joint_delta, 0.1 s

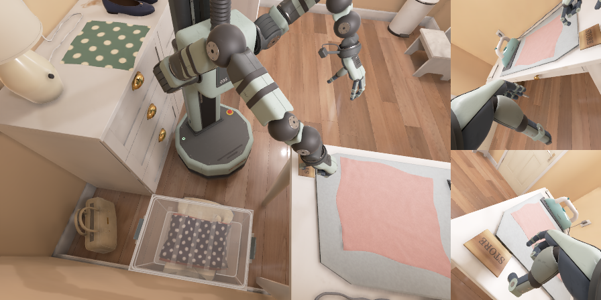R joints 141 -13 -2 79 -35 -24 -10, 593 -18 817, 0 0 -100, 71 71 0, 41, tips 12 3 98, 13 76 99, 5 37 63, -8 34 56. L joints 164 49 48 125 69 -11 -17, 440 250 880, 1 0 -100, -100 -8 -1, 81, tips 13 10 103, 18 -89 104, 3 -89 105, -11 -90 102. Torso joints 470. Camera 615 -410 1419, -36 30 -89, 59 80 3

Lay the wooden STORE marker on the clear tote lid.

R514488505527503517502499t501500500i500500500m499500500r500500501 L501501500501500500500500
